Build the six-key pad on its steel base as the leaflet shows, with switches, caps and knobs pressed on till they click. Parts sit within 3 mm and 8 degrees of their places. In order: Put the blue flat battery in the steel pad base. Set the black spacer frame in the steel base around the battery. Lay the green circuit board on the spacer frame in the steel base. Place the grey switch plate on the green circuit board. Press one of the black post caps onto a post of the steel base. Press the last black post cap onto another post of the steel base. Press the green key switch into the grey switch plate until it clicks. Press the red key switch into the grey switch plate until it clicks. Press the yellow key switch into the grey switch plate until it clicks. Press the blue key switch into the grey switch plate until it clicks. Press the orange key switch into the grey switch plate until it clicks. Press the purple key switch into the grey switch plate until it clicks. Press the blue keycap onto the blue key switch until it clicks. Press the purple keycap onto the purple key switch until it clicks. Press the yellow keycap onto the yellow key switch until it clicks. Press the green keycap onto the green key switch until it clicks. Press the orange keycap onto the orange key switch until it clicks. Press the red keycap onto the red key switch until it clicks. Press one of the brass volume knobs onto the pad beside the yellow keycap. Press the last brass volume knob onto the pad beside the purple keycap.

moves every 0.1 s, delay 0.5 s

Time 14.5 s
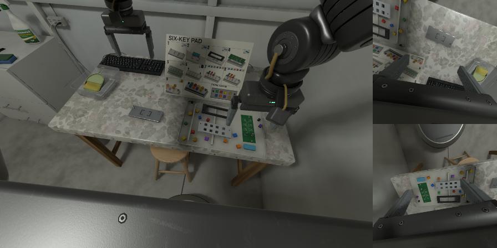C557 R543583304500600500400500510110e604498300 L454572371500600500400500510110e419495318

hold
B500500502
B500500507
B500500516
B500500524
L498500500 B500500532
B500500539
R499500500 B500500547
L499500499 B500500553
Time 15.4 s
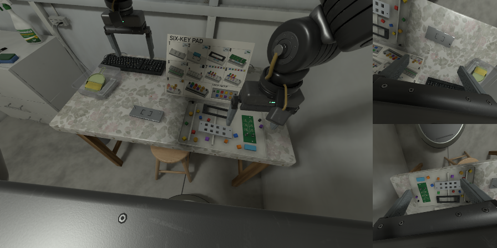C557 R543583304500600500400500509110e604498299 L454572371500600500400500510110e419495319

B500500559
B500500564
B500500569
B500500575
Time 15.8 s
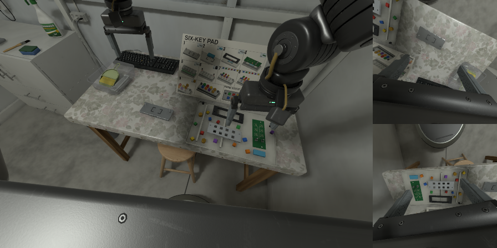C557 R543583304500600500400500509110e605498298 L453572371500600500400500510110e420495320

R499499500 L499499500 B500500578
B500500581
L499500499 B500500583
B500500587
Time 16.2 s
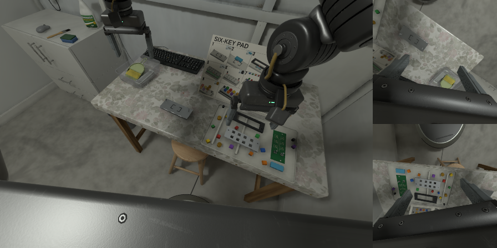C557 R543583304500600500400500509110e605498297 L453572370500600500400500510110e421495320

B500500587
B500500588
B500500587
B500500587
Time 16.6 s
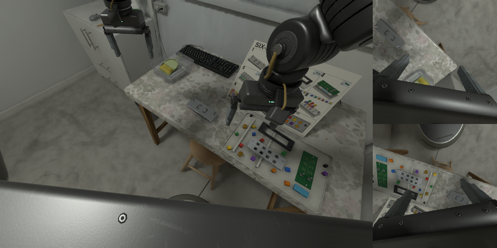C557 R543582304500600500400500509110e606498296 L453572370500600500400500510110e421495321

B500500585
B500500582
B500500579
B500500575
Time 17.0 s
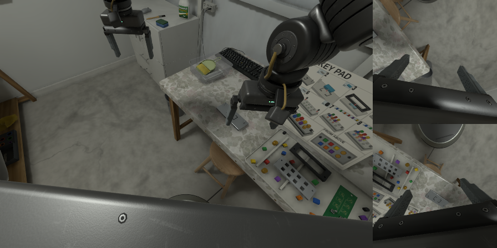C557 R543582304500600500400500509110e606498296 L453572370500600500400500510110e421495321

B500500570
B500500566
B500500560
B500500553
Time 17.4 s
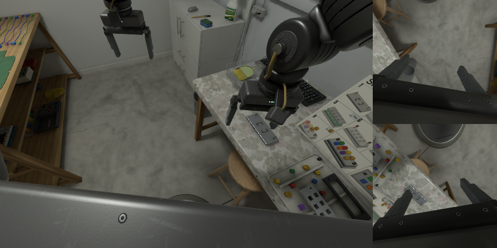C557 R543582304500600500400500509110e606498297 L453572370500600500400500510110e421495320

L501499500 B500500546
B500500539
B500500532
R501500499 L501500500 B500500524
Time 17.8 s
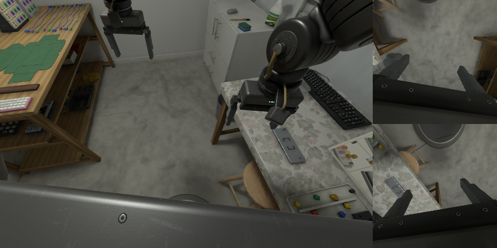C557 R543582304500600500400500509110e605498297 L453572370500600500400500510110e420495320

B500500517
R502500499 L502500500 B500500509
hold
R501500500
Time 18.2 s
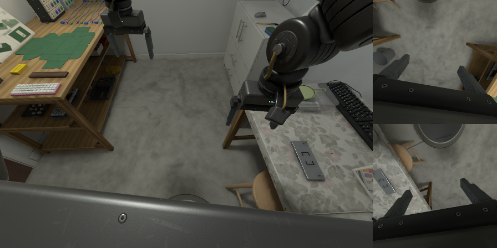C557 R543582304500600500400500509110e604498299 L453572370500600500400500510110e420495319

hold
hold
hold
B501500500
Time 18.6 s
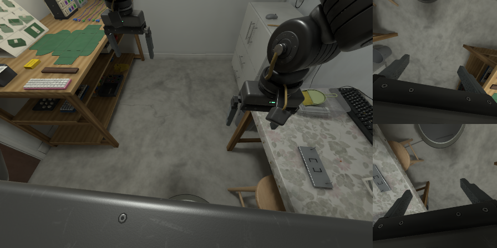C557 R543582304500600500400500510110e604498300 L454572370500600500400500510110e419495318

B507500500
B517500500
B529500500
B540500500
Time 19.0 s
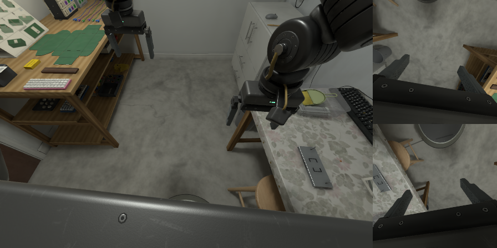C557 R543582304500600500400500509110e604498300 L454572370500600500400500510110e419495318

B550500500
B558500500
B563500500
B568500500
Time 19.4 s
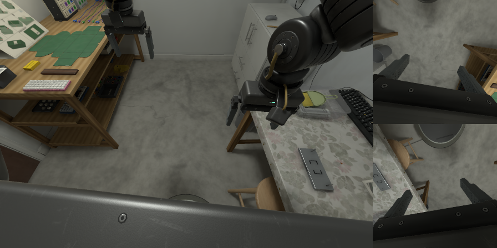C556 R543582305500600501400500509110e604498300 L454571371500600501400500510110e418495318

B569500500
B568500500
B567500500
B562500500
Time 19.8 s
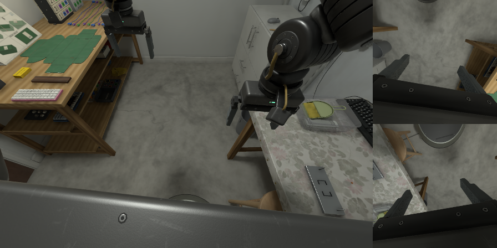C556 R543582304500600500400500509110e603498297 L454572371500600500400500510110e418495315

B555500500
B546500500
B536500500
B526500500
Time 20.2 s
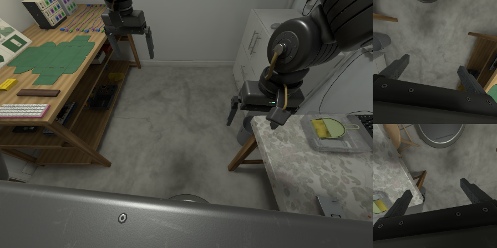C557 R543583304500600500400500509110e603498296 L454572370500600500400500510110e418495315

B513500500
B504500498
B499500493
B499500485
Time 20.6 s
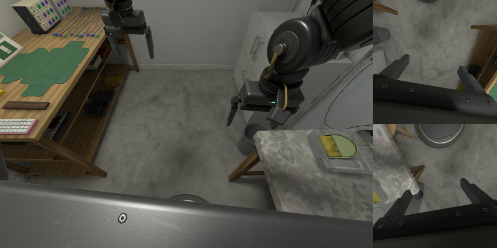C557 R543583304500600500400500509110e603498297 L454572370500600500400500510110e418495315

B500500476
L502501502 B500500468
R502501501 B500500461
B500500454
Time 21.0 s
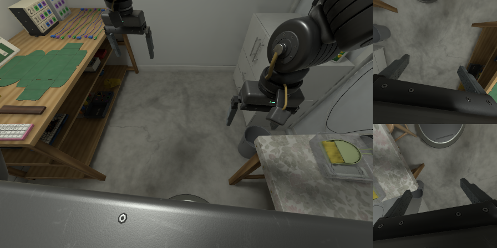C557 R543583304500600500400500509110e604498300 L454572370500600500400500510110e419495318

L501498498 B500500447
B500500441
B500500436
B500500429
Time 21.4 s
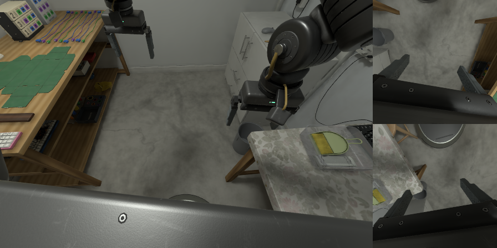C557 R543583304500600500400500510110e603498301 L454572370500600500400500510110e417495317

L501500500 B500500426
R501499499 B500500422
B500500418
B500500416
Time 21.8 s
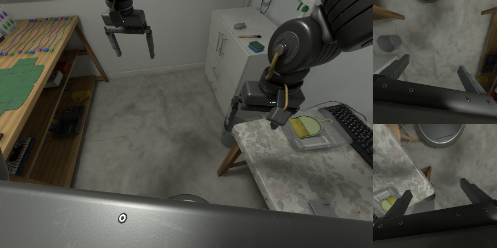C556 R544582304500600500400500510110e602498302 L454572371500600500400500510110e417495317

R500500499 B500500413
L501500500 B500500412
B500500411
B500500412
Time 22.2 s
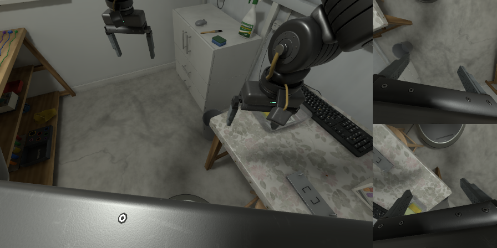C557 R544582304500600500400500510110e602498303 L454572371500600500400500510110e416495316

B500500414
B500500416
B500500417
B500500421
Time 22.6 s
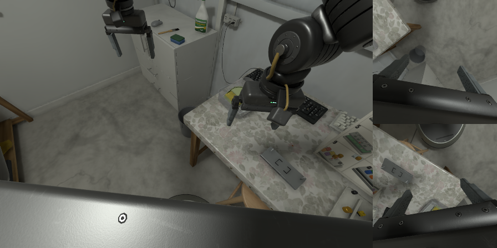C557 R544582304500600500400500510110e601498303 L454572371500600500400500510110e416495316

B500500425
L499499499 B500500430
B500500435
B500500441
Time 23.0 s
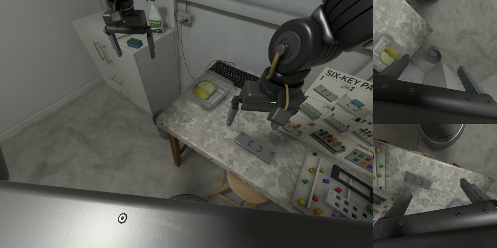C557 R544582304500600500400500509110e602498303 L454572371500600500400500510110e417495316

R499500500 B500500447
B500500453
L499500500 B500500461
B500500468
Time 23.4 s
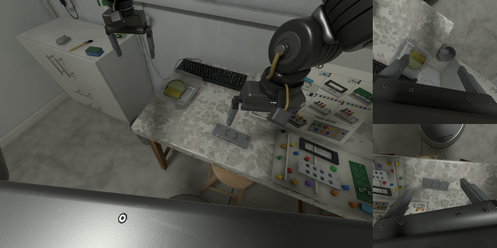C557 R544582304500600500400500509110e602498302 L454572371500600500400500510110e417495317

B500500476
L499500499 B500500483
R498499500 L498500499 B500500491
hold
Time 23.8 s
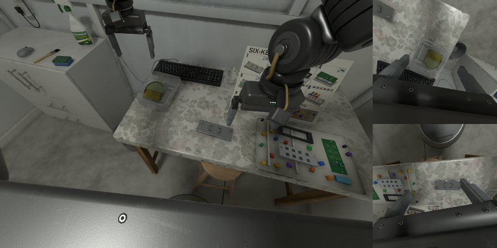C557 R544583304500600500400500509110e603498301 L454572371500600500400500510110e418495317

R499500500
hold
hold
hold
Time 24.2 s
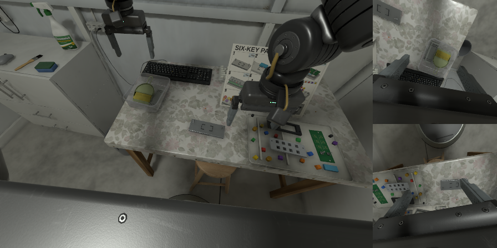C557 R544583304500600500400500509110e603498300 L454572370500600500400500510110e418495318

hold
R502499503500502500500
R509499509501506501500
R519498517503512501500e518502490
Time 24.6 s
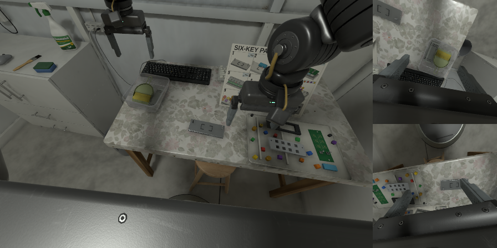C557 R543582304500600500400500509110e604498300 L454572370500600500400500510110e419495318

R530498525504519502500e526502484
R542498531504525502500e534503478
R555499533504529502500e540507473
R568501532505533502500e545512467
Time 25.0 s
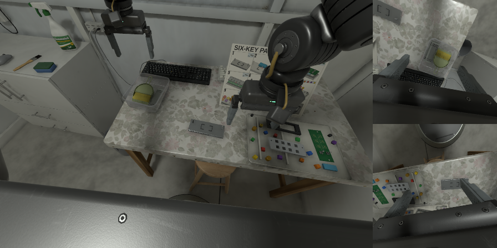C557 R544582305500600500401500511110e604498300 L454572370500600500400500510110e419495318

R581505527505537502500e549517461
R592510518504539502500e549521457
R598517507502540502500e547525454
R598523495500540502500e543529452
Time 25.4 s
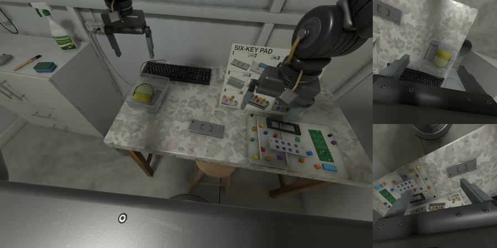C556 R558582316498600505408496539110e615499294 L454572370500600500400500510110e419495318

R594530482499538501500e537532452
R586535472497535501500e532534454
R573538465496531501500e526534457
R562538461495528501500e520532462
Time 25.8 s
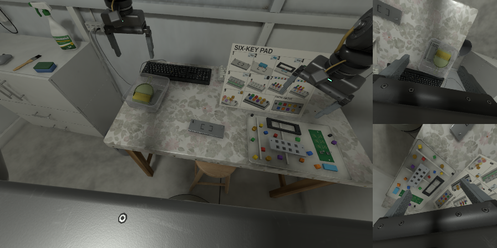C557 R592585326499599512441490580110e634506278 L454572370500600500400500510110e419495318

R548535462495523501500e514529469
R534529468495517501500e510524476
R521522476496512500500e506517484
R511512486498506500500e503508490
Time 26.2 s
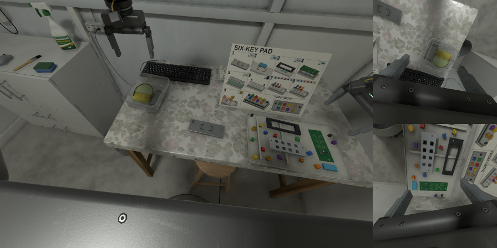C557 R629597318501600508489492599110e650519259 L454572370500600500400500510110e418495318

Re501503496
R501500499
hold
hold
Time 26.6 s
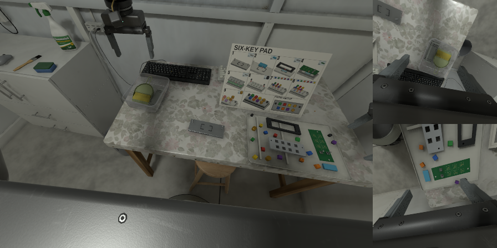C556 R647611304499600501519499598110e656532246 L454572370500600500400500510110e418495319

R499500494499500499460e501499495
R498502489499500499460e501501493
R497513486500500499460e503509488
R498526487500499500460e504518489
R499536491500499500460e504522493
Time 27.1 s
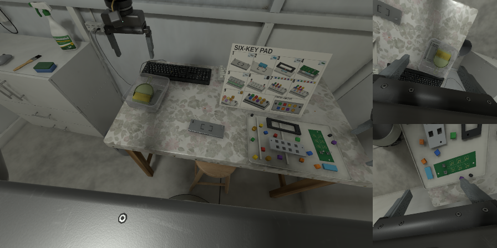C557 R649613301500600500522500598110e657534243 L454572370500600500400500510110e419495318

R500541495500499500460e502520500
R500540497500499500471e501515503
R500535499e501513504
R500526500e500511505
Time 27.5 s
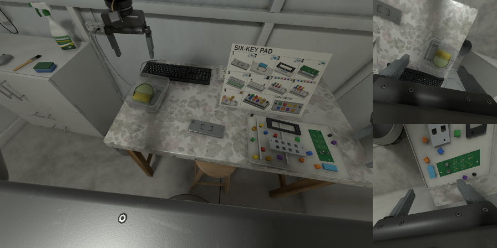C557 R649615298501600500522500598089e658535240 L454572370500600500400500510110e419495318

R500518499500499500500e501509502
R500508500e500504501
hold
hold
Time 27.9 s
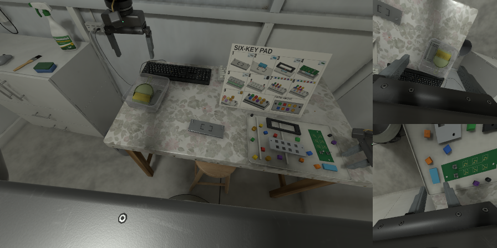C557 R648631295501600499521501598031e659543240 L454572370500600500400500510110e418495318

R499500500
R499501500
R499507500501500501500
R499514500
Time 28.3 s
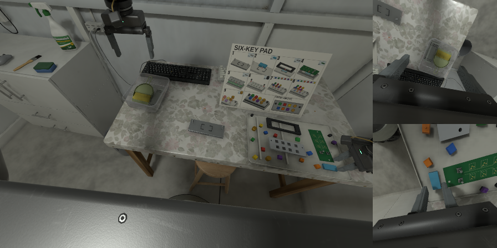C557 R648640295501600499520501598031e659546241 L454572370500600500400500510110e418495318

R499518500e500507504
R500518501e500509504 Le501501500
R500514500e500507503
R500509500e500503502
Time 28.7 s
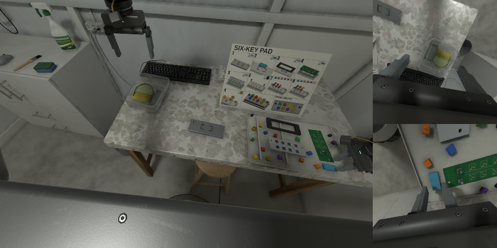C557 R648640295500600500519500598031e659546241 L454572370500600500400500510110e418495318

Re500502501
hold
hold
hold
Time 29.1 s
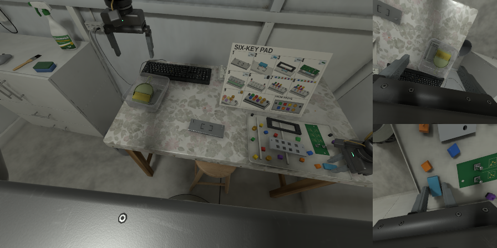C557 R648647295500600500520500598031e659549242 L454571370500600500400500509110e419495318

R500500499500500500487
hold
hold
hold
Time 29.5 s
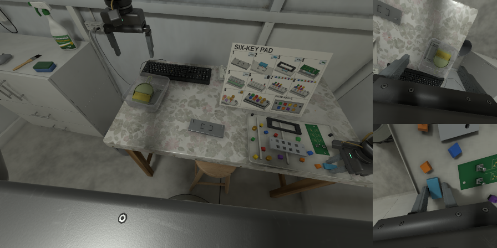C557 R648648295500600500520500598031e659549243 L454571370500600500400500509110e419495318

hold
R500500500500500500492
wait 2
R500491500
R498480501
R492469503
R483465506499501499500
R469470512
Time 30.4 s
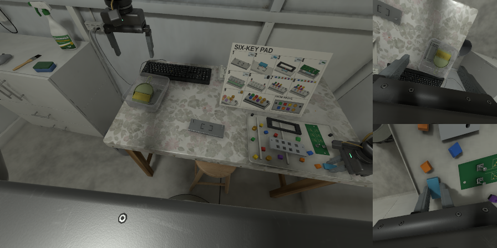C557 R648648295500600500520500598023e659549243 L454571370500600500400500510110e419495318

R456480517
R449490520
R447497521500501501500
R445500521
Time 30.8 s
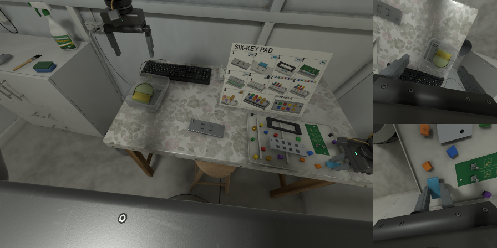C557 R647641296500600501520499598023e659548241 L454571370500600500400500510110e419495318

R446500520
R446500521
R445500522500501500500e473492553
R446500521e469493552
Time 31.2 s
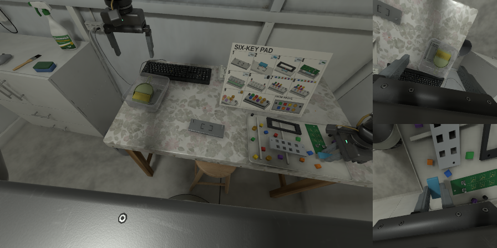C557 R631631302501600500520500598023e657544252 L454571370500600500400500510110e419495318

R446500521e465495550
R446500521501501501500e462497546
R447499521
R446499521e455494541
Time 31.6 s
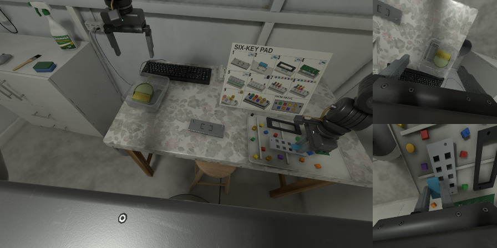C556 R608631311500600500521500598023e649541273 L454571370500600500400500510110e419495318

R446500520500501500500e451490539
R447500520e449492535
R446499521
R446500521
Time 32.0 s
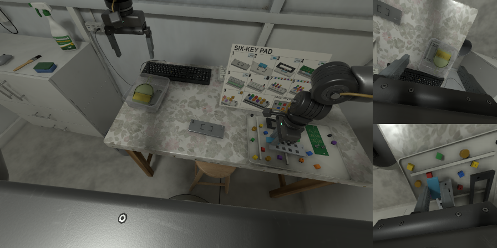C557 R586633319501600500523500597023e635540294 L454572370500600500400500510110e418495318

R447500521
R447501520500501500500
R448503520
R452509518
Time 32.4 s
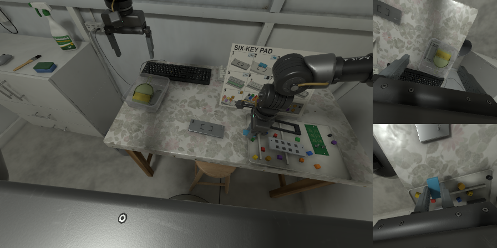C557 R563633328501600500524500597023e615537310 L454572370500600500400500510110e419495318

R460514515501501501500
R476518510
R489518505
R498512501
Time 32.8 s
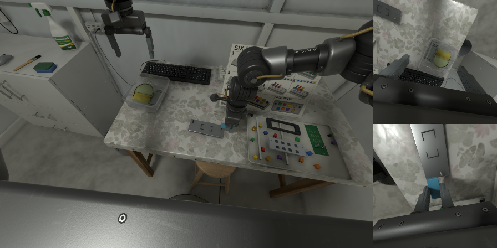C557 R541633336501600499524500597023e593539320 L454572370500600500400500510110e418495318

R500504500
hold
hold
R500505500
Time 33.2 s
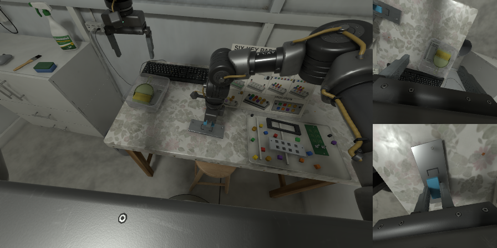C557 R525638342500600500526500597023e577544324 L454572370500600500400500510110e419495318

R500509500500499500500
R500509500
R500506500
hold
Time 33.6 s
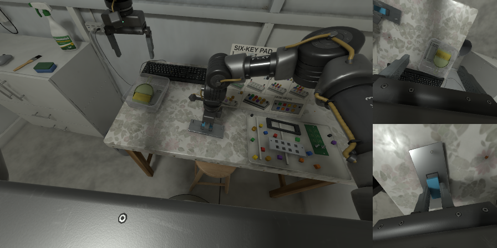C557 R524641343500600500526500597023e575546324 L454572370500600500400500510110e419495319

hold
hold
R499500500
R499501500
